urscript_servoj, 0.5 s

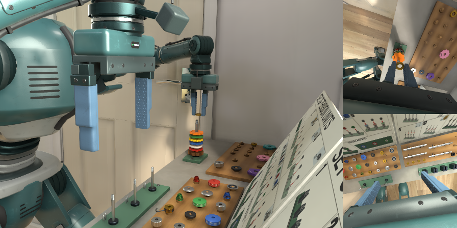R joints 89 43 -62 116 -78 115 -105, 378 -174 235, 0 0 -100, 0 -100 0, 110. L joints 72 97 -61 128 99 -98 -55, 296 398 159, 0 0 -100, 100 5 0, 21. Torso joints 324. Base. Camera 589 -485 326, -40 90 -19, 91 41 2
servoj([1.5492, 0.7572, -1.0794, 2.0164, -1.3668, 2.0044, -1.8410]) # right
rq_move(0) # right
servoj([1.2637, 1.6874, -1.0669, 2.2314, 1.7206, -1.7091, -0.9554]) # left
rq_move(207) # left
set_torso([0.324])
set_base([0.000, 0.000, 0.0000])

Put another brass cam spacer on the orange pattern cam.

servoj([1.3455, 1.6895, -1.1702, 2.2527, 1.7103, -1.6994, -0.9907]) # left
rq_move(235) # left
